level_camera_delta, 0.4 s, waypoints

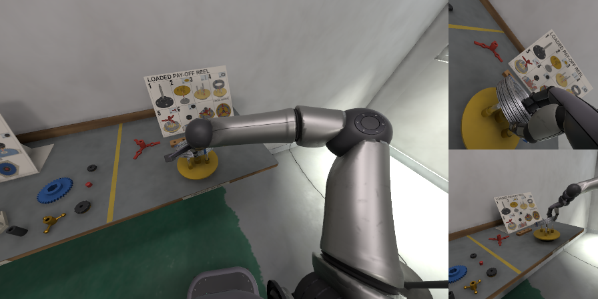R -105 396 352, -2 100 5, -38 -5 93, 16, tips 12 29 104, 18 59 105, 4 55 107, -11 60 103. Base. Head -7 47. Camera 550, 0 73 68, 100 0 0

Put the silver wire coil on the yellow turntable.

R503532491519500505485t501531486i499480492m500485492r501490497 B500500500
